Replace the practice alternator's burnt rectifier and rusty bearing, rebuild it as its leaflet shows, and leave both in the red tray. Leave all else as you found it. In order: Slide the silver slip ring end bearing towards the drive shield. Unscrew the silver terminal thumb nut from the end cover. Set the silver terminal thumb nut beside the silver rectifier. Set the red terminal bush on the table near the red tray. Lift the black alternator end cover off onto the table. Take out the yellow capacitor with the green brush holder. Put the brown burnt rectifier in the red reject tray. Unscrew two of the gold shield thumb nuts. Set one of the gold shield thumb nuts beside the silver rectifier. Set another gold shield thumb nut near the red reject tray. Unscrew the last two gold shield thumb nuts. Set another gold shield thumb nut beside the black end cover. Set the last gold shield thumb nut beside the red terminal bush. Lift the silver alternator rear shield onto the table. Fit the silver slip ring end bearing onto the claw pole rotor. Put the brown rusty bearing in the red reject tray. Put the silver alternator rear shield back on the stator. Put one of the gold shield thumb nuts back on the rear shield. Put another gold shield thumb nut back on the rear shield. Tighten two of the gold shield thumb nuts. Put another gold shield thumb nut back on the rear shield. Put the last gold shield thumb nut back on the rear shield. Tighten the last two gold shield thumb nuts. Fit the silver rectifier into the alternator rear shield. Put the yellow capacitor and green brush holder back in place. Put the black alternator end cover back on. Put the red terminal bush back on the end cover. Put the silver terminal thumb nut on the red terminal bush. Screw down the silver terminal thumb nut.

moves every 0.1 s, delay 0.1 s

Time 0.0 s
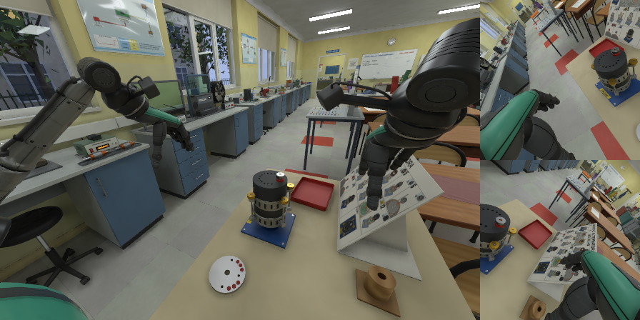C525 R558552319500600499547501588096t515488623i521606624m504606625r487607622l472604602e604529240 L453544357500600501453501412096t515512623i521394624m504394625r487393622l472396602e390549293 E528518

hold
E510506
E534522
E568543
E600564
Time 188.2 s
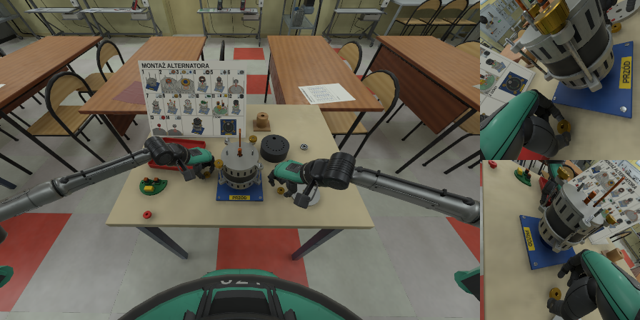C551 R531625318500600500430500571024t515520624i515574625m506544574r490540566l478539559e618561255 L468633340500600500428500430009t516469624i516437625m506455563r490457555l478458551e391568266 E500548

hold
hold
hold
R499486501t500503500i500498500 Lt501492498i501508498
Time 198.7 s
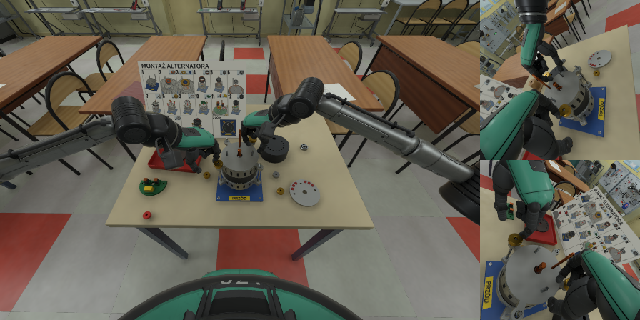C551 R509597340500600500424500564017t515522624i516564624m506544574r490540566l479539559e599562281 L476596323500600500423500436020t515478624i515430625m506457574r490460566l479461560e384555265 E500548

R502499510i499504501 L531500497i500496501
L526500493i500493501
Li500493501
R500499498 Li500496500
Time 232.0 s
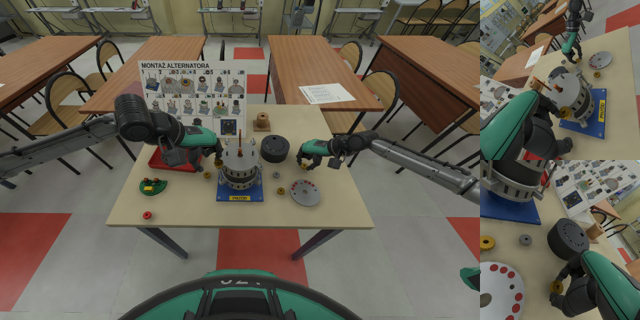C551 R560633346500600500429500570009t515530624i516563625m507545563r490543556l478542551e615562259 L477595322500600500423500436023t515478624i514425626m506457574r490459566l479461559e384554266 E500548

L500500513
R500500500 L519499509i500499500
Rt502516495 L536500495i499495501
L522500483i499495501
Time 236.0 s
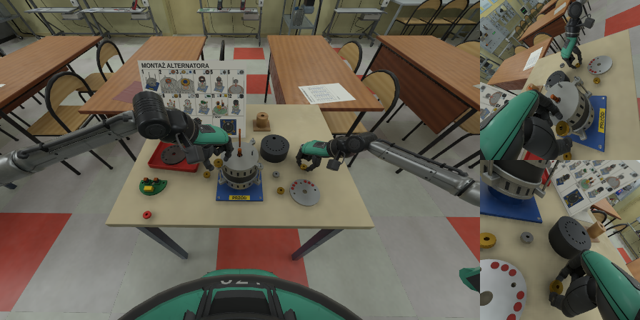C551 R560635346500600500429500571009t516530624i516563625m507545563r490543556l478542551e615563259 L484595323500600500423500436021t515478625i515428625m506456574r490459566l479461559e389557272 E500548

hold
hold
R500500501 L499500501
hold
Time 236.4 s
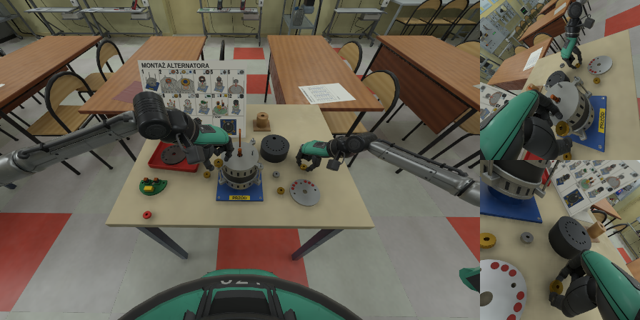C551 R560635346500600500429500571009t516530624i516563625m507545563r490543556l478542551e615563259 L485595323500600500423500436021t515478625i515428625m506456574r490459566l479461559e389557272 E500548

L500500500
hold
hold
R500501500 Lt500494500i500504500
R500502500t500516495
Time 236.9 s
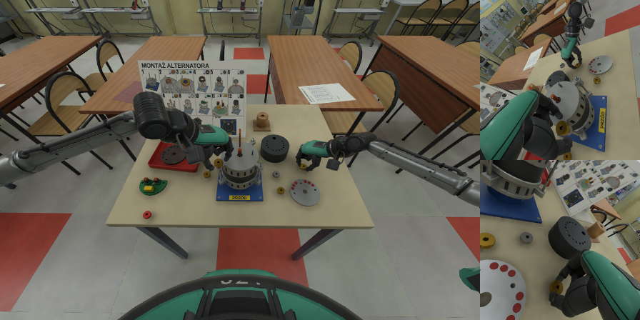C551 R560635347500600500429500570009t516530624i516563625m507545563r490543556l478542551e615563259 L484595323500600500423500436021t515478625i515428625m506456574r490459566l479461559e389557272 E500548

Li500504500
Lt500495500i500504500
Lt500496500i500504500
Lt500496500i500505500
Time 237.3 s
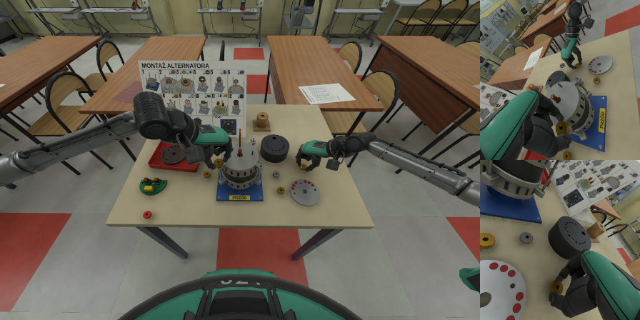C551 R560635347500600500429500571009t516530624i516563625m507545563r490543556l478542551e615563260 L484595323500600500423500436012t515471625i515433625m506456574r490459566l479461559e390557272 E500548

Lt500501500i500505500
Li500503500
Lt501492498i501506498r500500499
Lt501485496i501512496m500500497r500500497l500500498
Lt501480494i502516494
L499499500500499500500m500500497r500500497l501500497
L500498500500495500500m500500497r500500497l501499497
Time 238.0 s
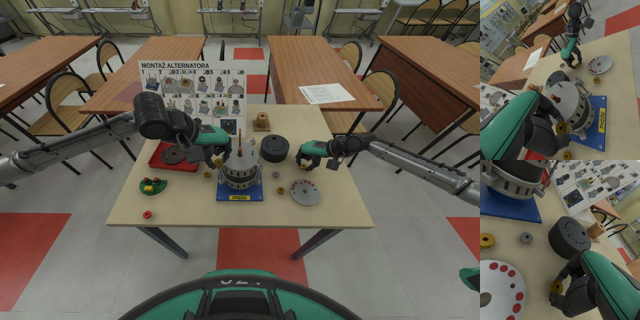C551 R560635347500600500429500571009t516530624i516563625m507545563r490543556l478542551e615563260 L484595323500600500423500436008t515470624i515437625m506456572r490459564l479461558e390557272 E500548

L500498500500491500500t502483495i503516495m500500497
L500498501500488500500m500500497r500500497l500500498
L500497501501486500500m500500497r500500497l500500498
L500496500501487500500
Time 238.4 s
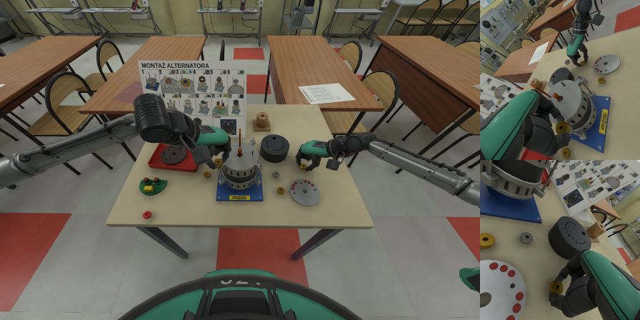C551 R560635347500600500429500571009t516530624i516563625m507545563r490543556l478542551e615563260 L484595323500600500431500428008t514469624i516437625m506456568r490460561l479460555e390558272 E500548

L500495500500489500500m500500497r500499497l500499498
L500495500500493500500
Li502517494m500500497l500499498
hold
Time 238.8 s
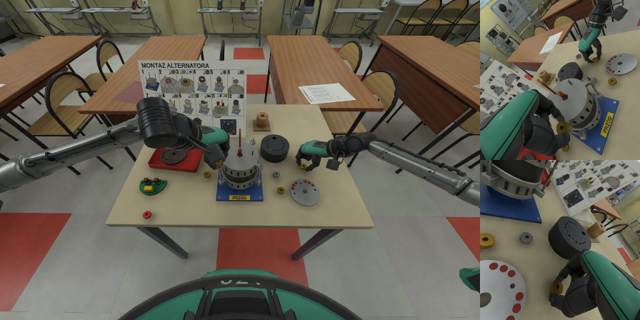C551 R560635347500600500429500571009t516530624i516562625m507545563r490543556l478542551e615563259 L484594323500600500444500417008t514469624i516436626m506456565r490459557l479460552e391559273 E500548

Lm500499498r499499499l500499499
Lt502487496i501513496
Lt500496499i500504499m500500501r500499500
Lt500501500i500499500r501501501l500501501
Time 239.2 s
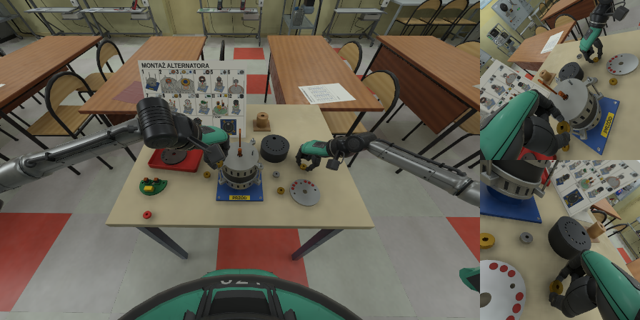C551 R560635347500600500429500571009t516530624i516563625m507545563r490543556l478542551e615563259 L484594323500600500444500417008t515469624i516436626m506455563r490458556l478459551e391559273 E500548

Lt500501500i500499500
L500500500t500501500i500498500
Lt500502500i500498500
Lt500507500i500495500m500501501r500500501l501500501
Lt501508500i500495500m500501505r499500503l501502502
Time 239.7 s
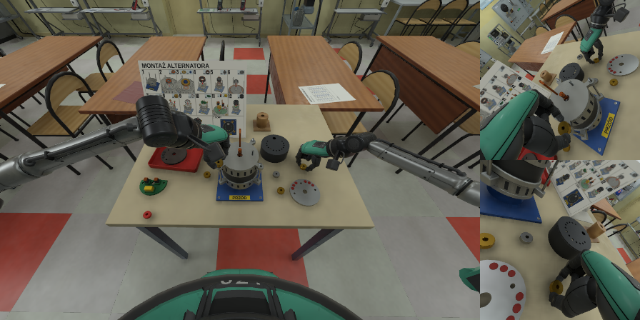C551 R560635347500600500429500571009t516530624i516563625m507545563r490543556l478542551e615563260 L484593323500600501444501417012t514471625i516434626m506456564r491459557l478460552e391559274 E500548

Lt501505500m500501507r499501503l501501505
Li499498500m500500506r499499505
Lm500500505r500500505l500500503
Lm500500502r500500504l500500502
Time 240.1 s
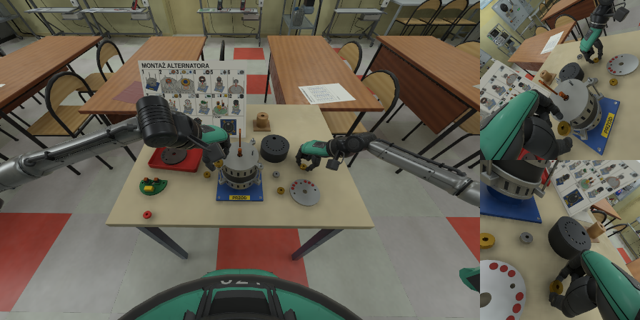C551 R560635347500600500429500571009t516530624i516563625m507545563r490543556l478542551e615563260 L484594323500600500444500417020t515478625i516429626m506457570r490460561l479461556e391559273 E500548

Lm500500502r500501503l500500502
Lm500499502
hold
Ll500500501
hold
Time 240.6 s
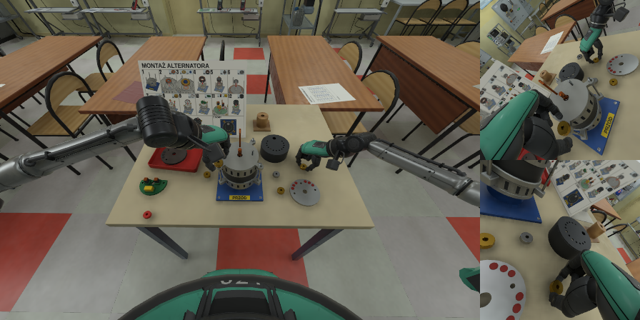C551 R560635347500600500429500571009t516530624i516563625m507545563r490543556l478542551e615563260 L484594323500600500444500417021t515478625i515428626m506456574r490460566l478461559e391559273 E500548

hold
L500500500500508500500
L500500500500516500500e494492497
L500500501500518500500
L500500499500517500500
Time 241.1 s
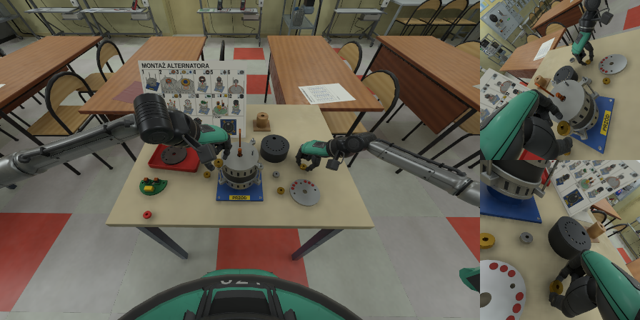C551 R560635347500600500429500571009t516530624i516563625m507545563r490543556l478542551e615563260 L484594323500600500432500427021t515478625i515428626m506456574r490460566l478461560e390558273 E500548

L502502493500511500500
L504504486
L498503486
L490501492499500500500
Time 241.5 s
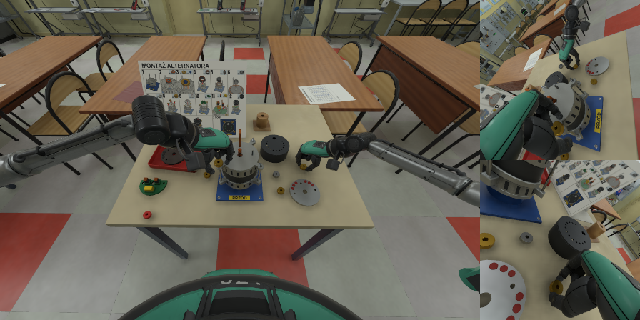C551 R560635347500600500429500571009t516530624i516563625m507545563r490543556l478542551e615563260 L485595319500600500423500436021t515478625i515428626m506456574r490460566l478461560e389557272 E500548

L491500500
L495500506
L495500509i500503499
L493501510i499504499
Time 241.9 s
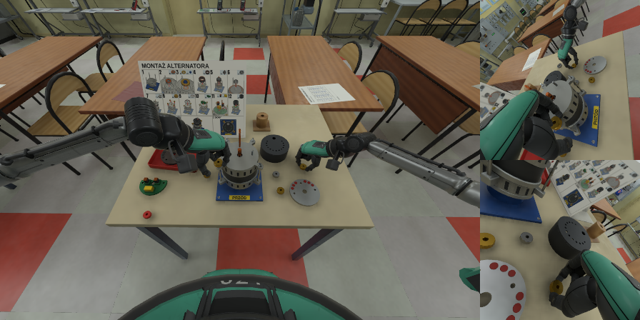C551 R560635347500600500429500571009t516530624i516563625m507545563r490543556l478542551e614563260 L482595319500600500422500437022t515478625i516426626m506456574r490460566l478461560e386556269 E500548

L491501510
L491500507i499508499
L490500503i500510499
L490500499i501511499
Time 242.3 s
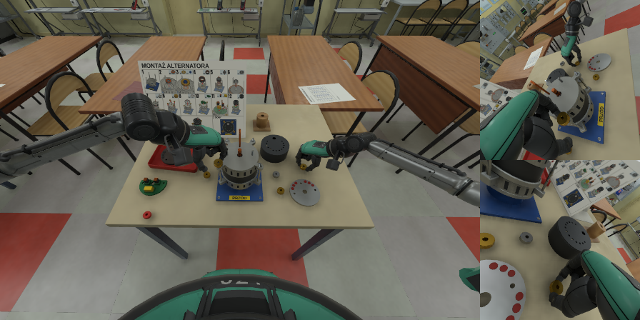C551 R560635347500600500429500571009t516530624i516562625m507545563r490543556l478542551e615563259 L479595323500600500423500437023t515478625i514423626m506456574r490460566l478461560e386555269 E500548

L492501494i502511499
L494501492i502511499
L496500503
L500499516i501503499
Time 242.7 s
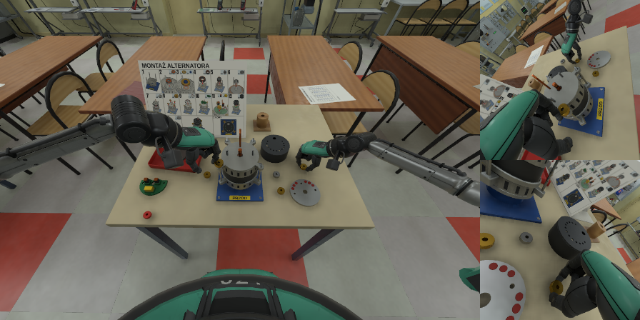C551 R560635347500600500429500571009t515530624i516563625m507545563r490543556l478542551e615563260 L476595321500600500423500436018t515478625i515433625m506456574r490460566l478461560e384554265 E500548

L519500510i500497500
L536500495i500494501
L522499483i499495501
L498499479i500497501
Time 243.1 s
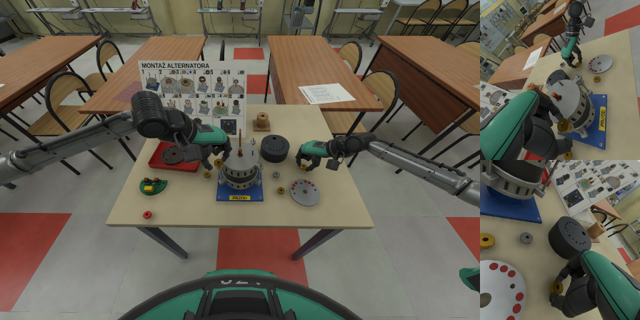C551 R560635347500600500429500570009t515530624i516562625m507545563r490543556l478542551e615563259 L485595323500600499423500437020t515478625i516430625m506456574r490460566l478461560e389557272 E500548

L490500489
L494500501
L496501508i500504499
L495501509i499505499
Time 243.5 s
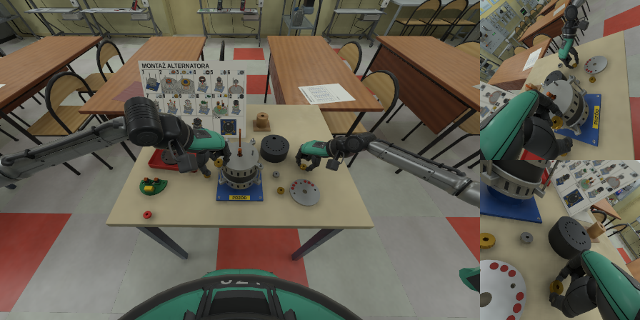C551 R560635347500600500429500571009t515530624i516563625m507545563r490543556l478542551e615563260 L482595319500600500423500437023t515478625i516424626m506456574r490460566l478461560e387557269 E500548

L492500509i499506499
L489500508i498507499
L487500506i498509498
L487501502i499512498
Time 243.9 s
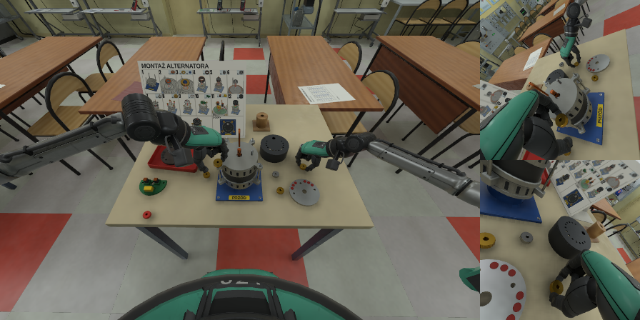C551 R559635347500600500429500571009t515530624i516563625m507545563r490543556l478542551e614563260 L480595322500600500422500437024t515478625i514421626m506456574r490460566l478461560e386556269 E500548

L489501496i501514498
L492500493i502514498
L494500504i502516498e497495498
L498501514i503519498
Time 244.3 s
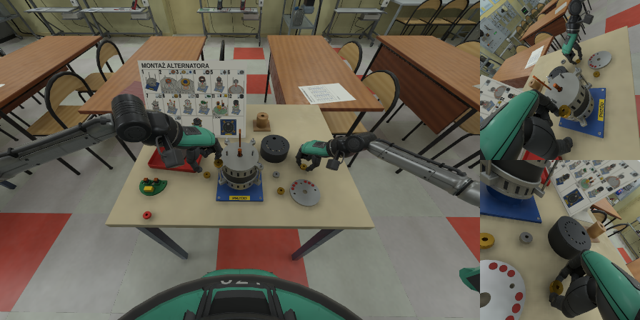C551 R560635347500600500429500571009t515530624i516562625m507545563r490543556l478542551e615563259 L476595322500600500423500436023t515478625i514424625m506456574r490460566l478461560e384554265 E500548

L518500509i501507499
L536500494i500495501
L523499483i499491502
L501499476i500494501
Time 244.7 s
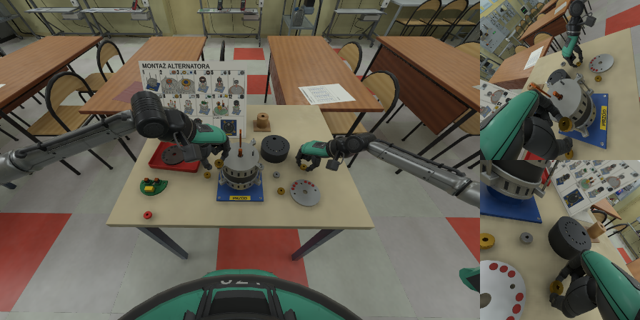C551 R560635347500600500429500570009t515529624i516562625m507545563r490543556l478542551e615563259 L485596323500600499423500437018t515478625i515433625m506456574r490460566l478461560e389557271 E500548

L490499488
L493500502
L496501509
L495500510i499504500
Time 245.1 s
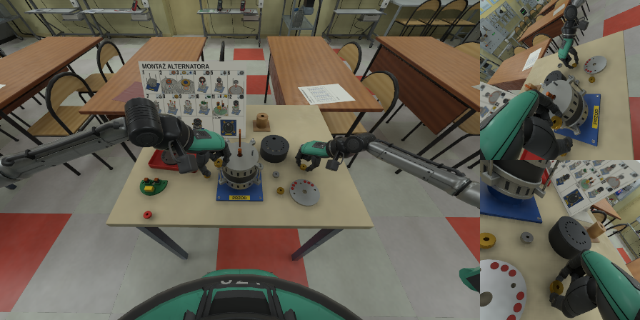C551 R560635347500600500429500571009t515530624i516562625m507545563r490543556l478542551e615563260 L482595319500600500422500437022t515478625i516425626m506456574r490460566l478461560e387556269 E500548

L492500509i499505499
L490501508i499507499
L488501505i499509499
L488501501i500511499
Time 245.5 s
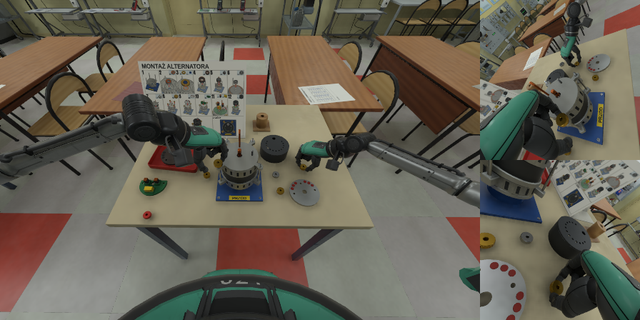C551 R560635347500600500429500571009t515529624i516562625m507545563r490543556l478542551e614563260 L480595322500600500423500437024t515478625i514422626m506456574r490460566l478461560e386556269 E500548

L491500494i501511499
L494500493i502511498
L496500504i502510498
L500500515i501505499
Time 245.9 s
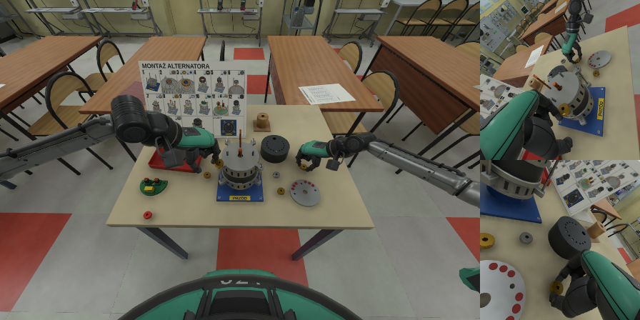C551 R560635347500600500429500571009t515530624i516562625m507545563r490543556l478542551e615563260 L476595322500600500423500436018t515478625i515433624m506456574r490460566l478461560e384554265 E500548

L516500510i500499501
L530500497i500495501e516508520
L524499494i500494501e512504515
L510500496i500497500
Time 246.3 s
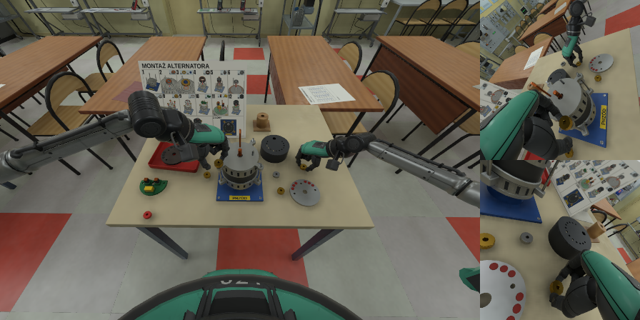C551 R560635347500600500429500570009t515530624i516562625m507545563r490543556l478542551e615563260 L483595324500600499423499437019t515478625i515431625m506456574r490460566l478461560e388556271 E500548

hold
hold
Lt500496500i500502500
Lt500494500i500504500
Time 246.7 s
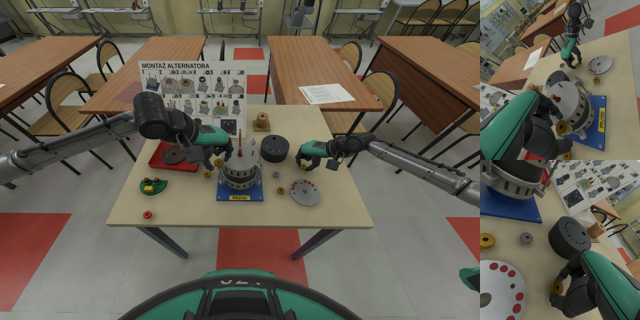C551 R560635347500600500429500571009t515530624i516562625m507545563r490543556l478542551e615563260 L484595323500600500423500436020t515478625i515429625m506456574r490460566l478461560e389557272 E500548

Lt500494500
Lt500494500i500504500
Lt500495500i500504500
Lt500495500i500504500
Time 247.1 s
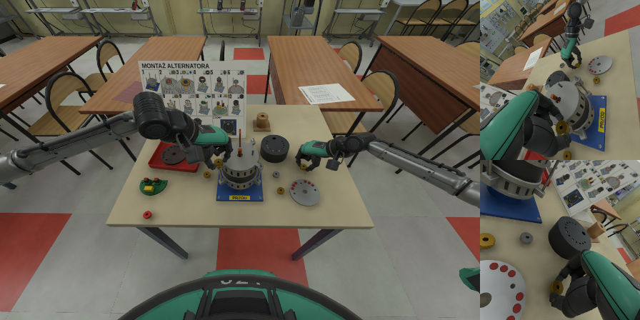C551 R560635347500600500429500571009t515530624i516562625m507545563r490543556l478542551e615563260 L484595323500600500423500436011t515471625i516433625m506456574r490460566l478461560e389557272 E500548

Lt500500499i500502500
Lt500493498i500506499m500500499l501500499
Rt502517495 Lt501487496i502512497m500500497r500500497l501500497
Lt501482494i502516494
Lm500500497r500500497
Lt501482495i502516495m500500497r500500497l501500498
L500499500501499500500m500500497l501499498
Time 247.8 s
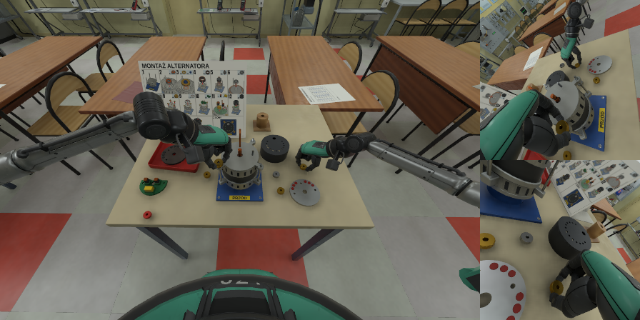C551 R560635347500600500429500570009t515530624i516562625m507545563r490543556l478542551e615563260 L484595323500600500423500436008t516469624i515436625m506456571r490460563l479461557e389557272 E500548

L500498500501495499500m500500497r500500497l500500498
L500498501500490499500m500500497r500500497l500500498
L500498501500488500500
L500497501500487501500t501485495i502514495m500500497r500499497l500499498
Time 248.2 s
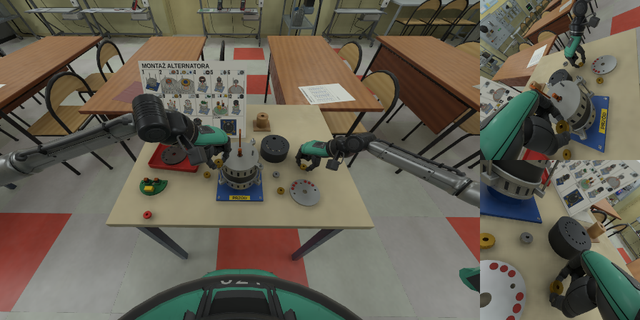C551 R560635347500600500429500570009t515530624i516562625m507545563r490543556l478542551e615563260 L484595323501600500428501431008t515468625i515435625m507456568r490460560l479461554e389557272 E500548

L500497501500487500500t502484495i502516495m500500497l500499498
L500496501500488500500t502483494
L500497500m500499498r500499499l500499499
L500499500500498500500t502487496i502511497m500499498l500499499
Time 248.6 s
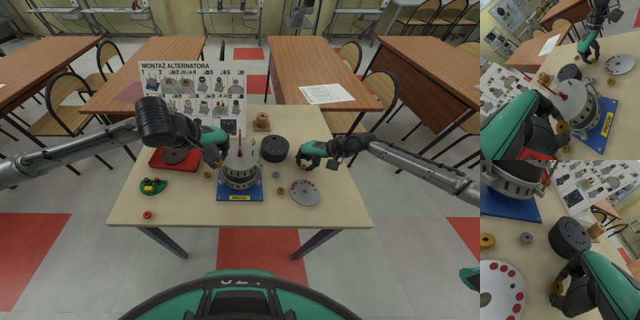C551 R560635347500600500429500570009t515530624i516562625m507545563r490543556l478542551e615563260 L484594324501600500442501418008t515469625i515436625m507456564r490460557l479460552e390558273 E500548

Lt501492498i501507498r500499499
Lr499498499
Lm500500501
L500498500t502492498
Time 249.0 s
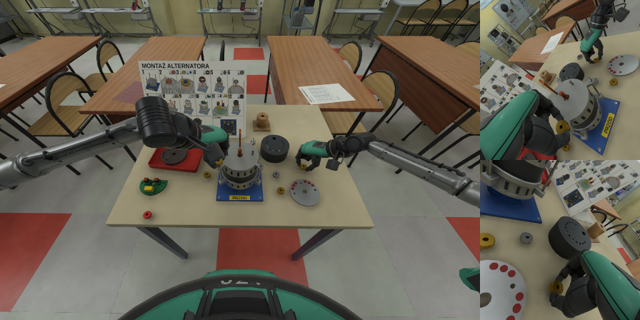C551 R560635347500600500429500570009t515530624i516562625m507545563r490543556l478542551e615563260 L484594323501600500444501417009t515469624i515435625m507455562r490458556l478459551e391558273 E500548

L500496500
Rt503517495i502485495 L500494500
L500492500
L501491500
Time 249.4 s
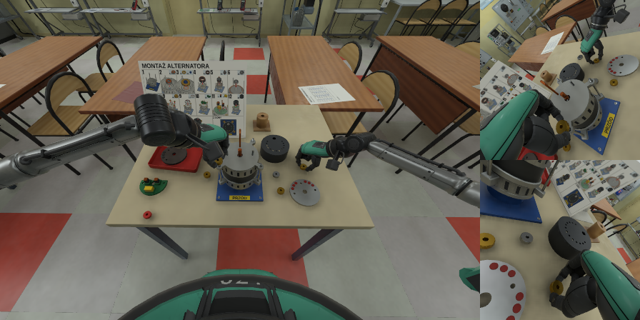C551 R560635347500600500429500570009t515530624i516562625m507545563r490543556l478542551e615563260 L484592323501600500444501417009t515469624i515435625m507455563r490457556l478459551e391558273 E500548

L501491500
L500494500
hold
hold
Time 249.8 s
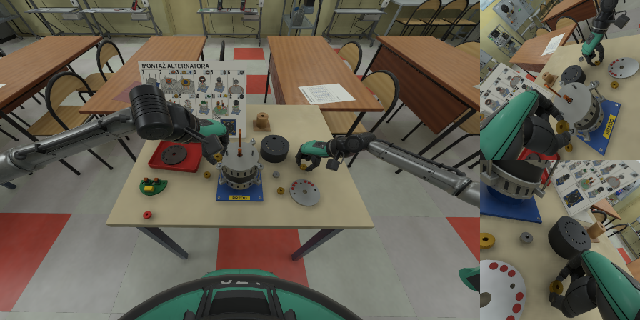C551 R560635347500600500429500570009t516530624i516562625m507545563r490543556l478542551e615563260 L484589323501600500444501417009t515469624i515435625m507455563r490457556l478459551e391557274 E500548

hold
L487500497500501501500
L473500493500502501500
L461502489500502500500
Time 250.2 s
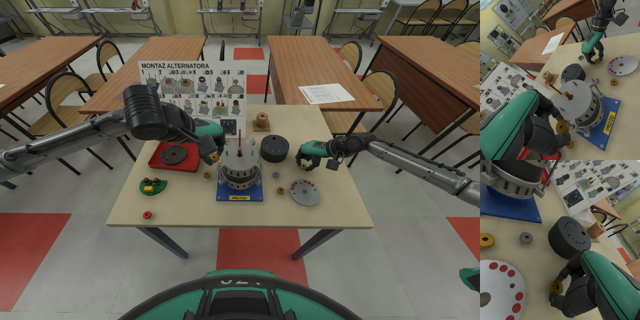C551 R560635347500600500429500570009t516530624i516562625m507545563r490543556l478542551e614563260 L480589322500600500443500418009t515469624i515435625m507455563r490457556l478459551e389556273 E500548

L455507487499503499500
L454514487499504500500t500491498i501509498
L455520488500504500500
L457523488500503500500t500492498i501508498
